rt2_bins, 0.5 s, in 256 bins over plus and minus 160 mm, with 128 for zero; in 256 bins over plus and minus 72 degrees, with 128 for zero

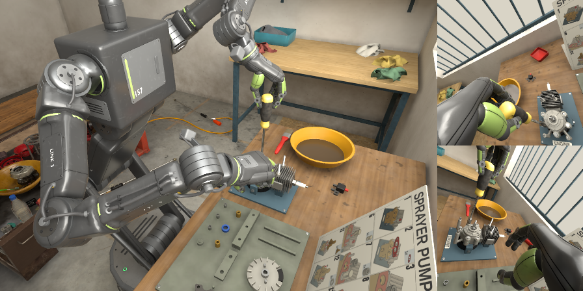R 491 -134 1006, -1 34 -94, 54 79 28, 45, tips 15 16 124, 24 77 125, 6 77 125, -10 41 66, -22 39 59. L 446 78 1103, 0 1 -100, -91 -41 0, 21, tips 19 -28 124, 20 -67 126, 3 -63 125, -13 -60 122, -28 -61 109. Base. Camera 645 -598 1476, -37 71 -60, 89 45 -2

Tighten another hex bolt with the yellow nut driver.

0 128 128 128 128 128 128 134 128 128 128 128 128 128 128 128 128 128 128 128 128 128 128 128 127 128 128 128 124 241 127 128 128 128 128 128 128 128 128 128 128 128 128 128 128 128 128 128
